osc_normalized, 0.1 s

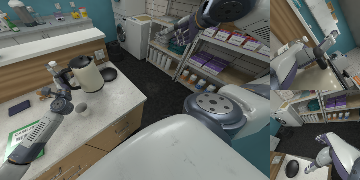R 358 -421 407, 78 24 -59, 4 -94 -33, 96, tips 15 -12 123, 21 106 124, 4 106 125, -13 107 122, -28 104 102. L 675 -3 226, 52 -84 16, -84 -54 -6, 0, tips 113 -47 53, 20 -36 70, 6 -36 67, -9 -33 62, -30 -49 106. Base. Head -38 52. Camera 112 -46 565, 49 -38 -79, -61 -79 0

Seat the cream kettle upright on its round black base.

[0.000, 0.000, 0.000, 0.000, 0.000, 0.000, -1.00, 0.000, 0.000, 0.000, 0.000, 0.000, 0.000, 0.000, 0.000, 0.000, 0.000, 0.000, 0.000, 0.000, 0.000, 0.000, 0.000, 0.000, 0.000, 0.000, 0.000, 0.000, 1.00, 0.000, 0.000, 0.000, 0.000, 0.000, 0.000, 0.000, 0.000, 0.000, 0.000, 0.000, 0.000, 0.000, 0.000, 0.000, 0.000, 0.000, 0.000, -0.233, -0.160]
